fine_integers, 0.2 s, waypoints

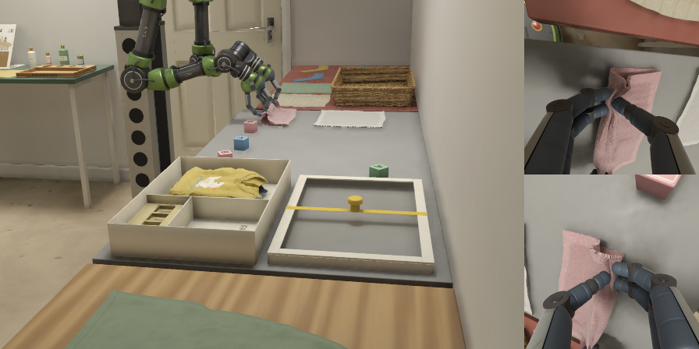R 413 -173 45, 28 0 -96, -91 -31 -27, 1, tips 0 -10 143, 12 9 144, -12 9 145. L 415 3 47, 28 0 -96, 96 2 28, 1, tips 0 9 143, 12 -9 145, -12 -10 145. Base. Camera 901 -2370 560, -21 92 -32, 98 21 -3
41273,-17338,4495,-23935,17284,-3414,147,0,-984,14262,1152,879,14430,-1152,868,14460,41482,295,4660,20488,20883,2852,145,0,885,14284,1151,-947,14463,-1151,-995,14468,0,0,0

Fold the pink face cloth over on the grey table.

39720,-17424,3560,-23837,17207,-3603,0,0,836,13318,1152,-396,13849,-1151,-361,13873,39949,307,3730,20391,20787,3027,0,0,-853,13313,1152,399,13863,-1152,441,13855,-36,19,-4
